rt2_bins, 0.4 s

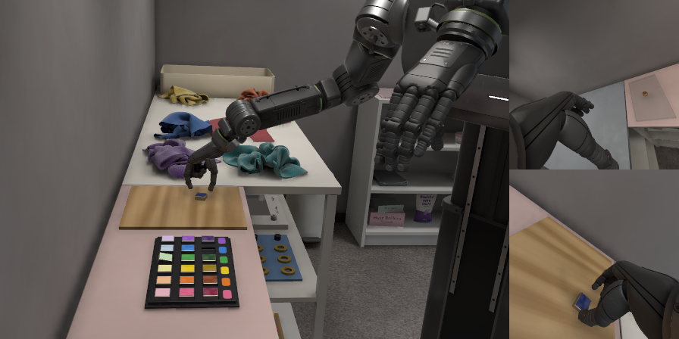R 224 -590 43, 0 0 -100, 64 -77 0, 24, tips 13 14 105, 12 65 105, 5 36 62, -8 33 55, -18 33 50. L 465 122 360, 0 0 -100, -100 0 0, 81, tips 13 10 103, 18 -89 104, 3 -90 105, -11 -90 102, -24 -88 86. Base. Camera 967 425 519, -64 -70 -32, -75 66 5

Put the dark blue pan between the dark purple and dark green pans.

0 128 128 127 128 128 128 179 128 128 128 128 128 128 128 128 128 128 128 128 128 128 128 128 128 128 128 128 128 0 128 128 128 128 128 128 128 128 128 128 128 128 128 128 128 128 128 128
